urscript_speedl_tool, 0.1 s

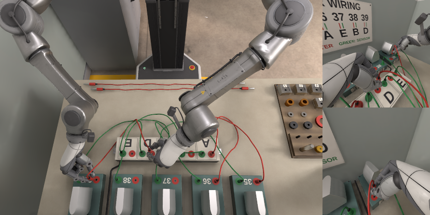R -279 734 63, 36 82 -45, -77 0 -63, 1, tips 16 38 135, 17 62 136, 7 49 68, -11 47 60. L -63 723 148, -53 82 22, 39 0 92, 1, tips 16 -37 135, 17 -61 137, 7 -48 68, -11 -46 61. Base. Camera 844, -3 92 40, 100 4 0

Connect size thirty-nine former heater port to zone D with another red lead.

speedl(in_tool([0.000, 0.000, 0.000, 0.00, 0.00, 0.00]), a=5) # right
rq_move(255) # right
set_thumb([0.000, -0.021, 0.010]) # right
set_index([-0.002, 0.020, 0.010]) # right
set_middle([0.000, 0.000, 0.000]) # right
set_ring([0.000, 0.000, 0.000]) # right
speedl(in_tool([0.000, 0.000, 0.000, 0.00, 0.00, 0.00]), a=5) # left
rq_move(255) # left
set_thumb([-0.010, 0.060, 0.030]) # left
set_index([-0.010, -0.060, 0.030]) # left
set_middle([0.000, 0.000, 0.000]) # left
set_ring([0.000, 0.000, 0.000]) # left
set_base([0.000, 0.000, 0.00])
